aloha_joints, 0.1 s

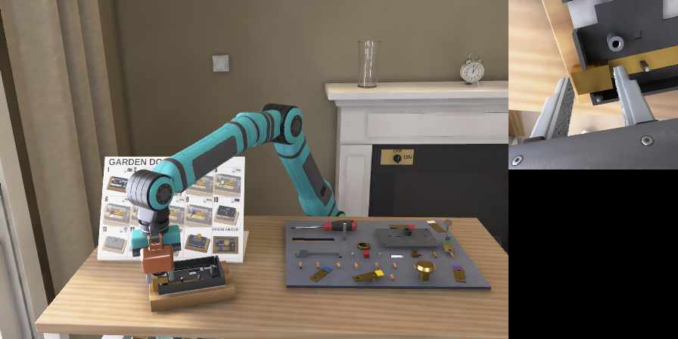R joints 30 30 68 0 82 -48, 825 -450 71, 0 0 -100, -30 95 0, 41. Camera 1788 -126 681, -94 -9 -33, -8 100 -3
[0.532, 0.520, 1.193, 0.000, 1.427, -0.840, 0.37]

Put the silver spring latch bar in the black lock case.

[0.520, 0.477, 1.232, 0.000, 1.432, -0.876, 0.37]
